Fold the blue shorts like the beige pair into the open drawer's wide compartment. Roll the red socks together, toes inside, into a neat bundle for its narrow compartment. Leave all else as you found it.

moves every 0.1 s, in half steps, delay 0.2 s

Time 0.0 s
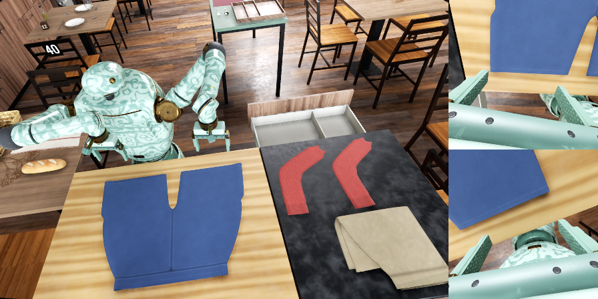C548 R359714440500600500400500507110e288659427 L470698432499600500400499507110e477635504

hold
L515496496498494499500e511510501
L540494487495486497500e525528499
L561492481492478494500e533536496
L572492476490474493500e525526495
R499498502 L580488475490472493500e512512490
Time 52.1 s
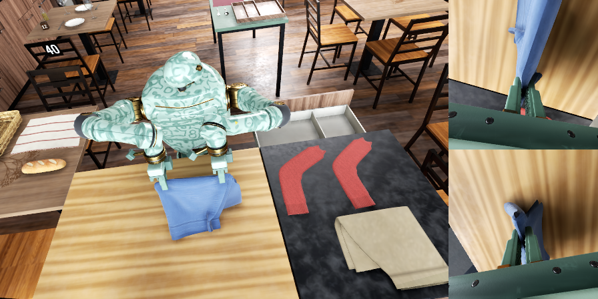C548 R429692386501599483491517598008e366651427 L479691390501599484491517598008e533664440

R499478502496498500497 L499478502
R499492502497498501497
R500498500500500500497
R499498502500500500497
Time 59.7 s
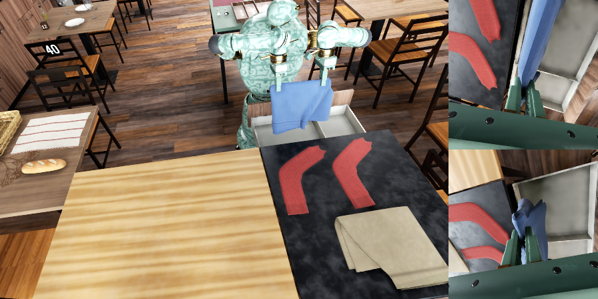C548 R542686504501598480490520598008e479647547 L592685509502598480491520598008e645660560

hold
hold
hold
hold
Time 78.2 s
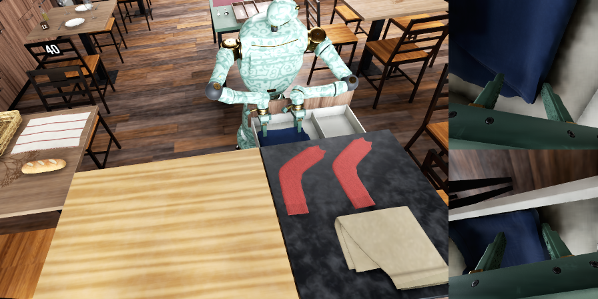C548 R532786540502596472491528596074e468704539 L582786545502596472491529595075e652729571

R496460504521500502500 L496458507519500503500
R496438500517500502500 L496438500517500502500
R491426496513496502500 L496430496513500500500
R490422493510490503500 L496432491511498501500e496456476
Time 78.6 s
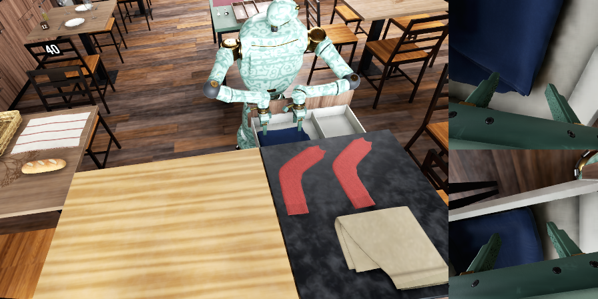C548 R531781542501599488490512599076e465700539 L581781547500599487491513599076e652724567

R489422490506482501500 L497436487e498460481
R487426487504476502500 L499442484504500500500
R484426483502472501500 L498444477
R485426481502472501500 L498446472502500501500
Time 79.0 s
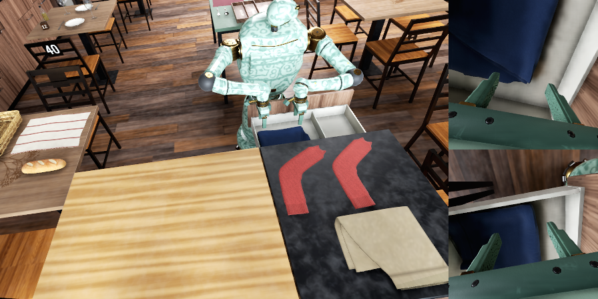C548 R529765541501600495482505598076e460689540 L581766545500600495490505599076e652714562

R484426479503474504500 L497448470502500501500
R483426476503474504500 L497450465
R479428474502474501500 L497456461503500499500
R479432471502474501500 L496460458
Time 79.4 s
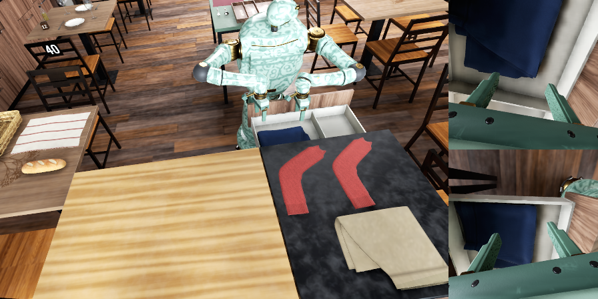C548 R526748536501600497462503592076e456677543 L580754539500600497490503600076e651704558

R480436472502474501500 L496464458502500501500
R480440472502476501500 L499470457
R479442471502478501500 L499474457e481492488
R480448472501480503500 L496480458500500500500
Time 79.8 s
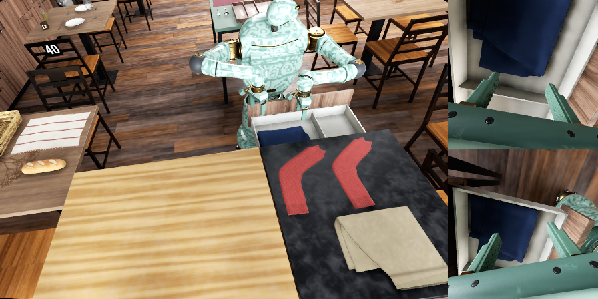C548 R521733530501600498444502583076e452668548 L579745530500600499491501600076e647698555

R482454473501482503500 L497484461
R485460477500484500500 L500486464500500500500
R490476488500490500500 L499492479
hold
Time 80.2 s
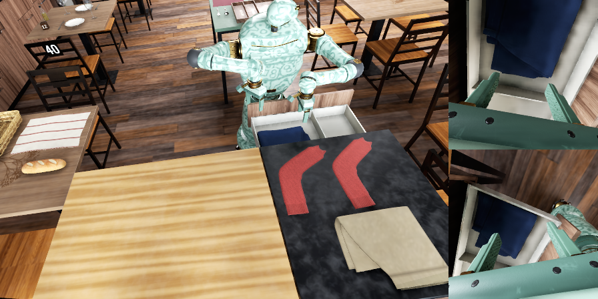C548 R517722523500600500432500573076e451662551 L579741520499600500491500600076e643696553

R500500500
hold
hold
hold
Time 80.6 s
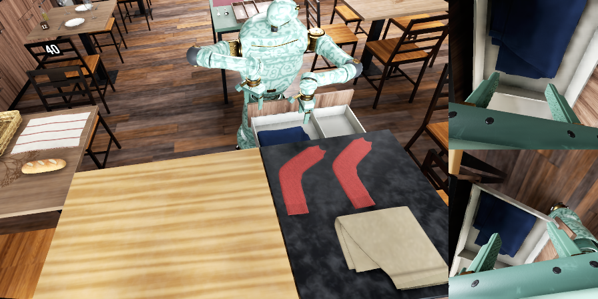C548 R516719522500600500429500570076e451661551 L579740517499600500490500600076e642695552

L490514493496500498492
L479530485492500498500
L475540478491500500500
L474546476489500499492
L471550472487500498500
